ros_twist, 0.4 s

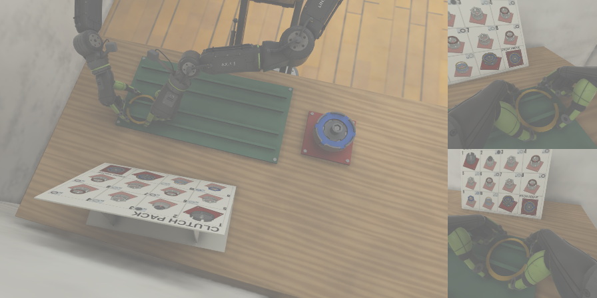R 543 -337 15, 1 58 -81, 100 0 1, 57, tips 15 -3 125, 14 96 126, 6 44 68, -10 41 61, -22 40 55. L 543 -271 16, 0 -57 -82, -100 1 -1, 58, tips 15 3 125, 15 -96 125, 6 -44 68, -10 -41 61, -21 -40 55. Base. Camera 873 87 881, -29 -11 -95, -25 97 -3

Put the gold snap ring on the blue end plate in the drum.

right_twist: {linear: {x: 0.001, y: 0.001, z: 0.022}, angular: {x: 0.00, y: 0.00, z: 0.00}}
right_gripper: {position: 0.043}
right_thumb: {thumb_x: 0.000, thumb_y: 0.000, thumb_z: 0.000}
right_index: {index_x: 0.000, index_y: 0.000, index_z: 0.000}
right_middle: {middle_x: 0.000, middle_y: 0.000, middle_z: 0.000}
right_ring: {ring_x: 0.000, ring_y: 0.000, ring_z: 0.000}
right_little: {little_x: 0.000, little_y: 0.000, little_z: 0.000}
left_twist: {linear: {x: 0.001, y: 0.001, z: 0.022}, angular: {x: 0.00, y: 0.00, z: 0.00}}
left_gripper: {position: 0.043}
left_thumb: {thumb_x: 0.000, thumb_y: 0.000, thumb_z: 0.000}
left_index: {index_x: 0.000, index_y: 0.000, index_z: 0.000}
left_middle: {middle_x: 0.000, middle_y: 0.000, middle_z: 0.000}
left_ring: {ring_x: 0.000, ring_y: 0.000, ring_z: 0.000}
left_little: {little_x: 0.000, little_y: 0.000, little_z: 0.000}
cmd_vel: {linear: {x: 0.000, y: 0.000}, angular: {z: 0.000}}
